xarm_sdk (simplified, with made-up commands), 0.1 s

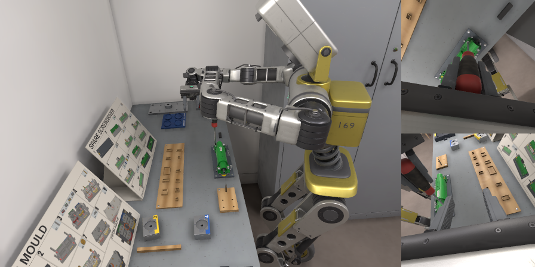R 544 -189 192, -21 86 -47, 97 24 0, 50. L 417 -130 178, 0 0 -100, -74 -68 0, 29. Base. Camera 128 903 758, 28 -81 -52, -96 -29 -7
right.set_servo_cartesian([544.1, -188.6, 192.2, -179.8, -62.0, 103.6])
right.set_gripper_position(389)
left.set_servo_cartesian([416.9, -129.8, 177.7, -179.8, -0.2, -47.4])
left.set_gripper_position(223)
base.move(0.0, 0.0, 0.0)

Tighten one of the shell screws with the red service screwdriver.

right.set_servo_cartesian([544.3, -188.5, 192.1, -179.8, -62.0, 103.6])
left.set_servo_cartesian([416.6, -129.4, 181.7, -179.8, 0.0, -46.7])
left.set_gripper_position(171)
